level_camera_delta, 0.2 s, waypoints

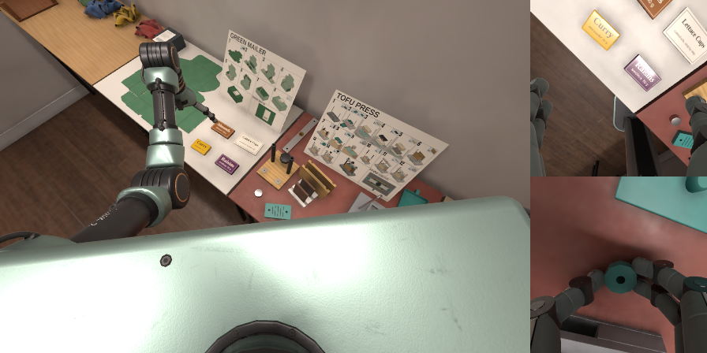R 337 814 60, 0 100 0, -95 0 30, 25, tips 0 -22 146, 12 21 146, -12 21 147. L -253 567 454, 0 100 0, 99 0 11, 126, tips 0 75 145, 12 -74 147, -12 -74 147. Base. Camera 832, 0 92 39, 100 0 0

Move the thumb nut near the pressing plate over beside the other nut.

R500500500500500500497t500503499i500499500m500497499 L500500500500500500500 B500500500
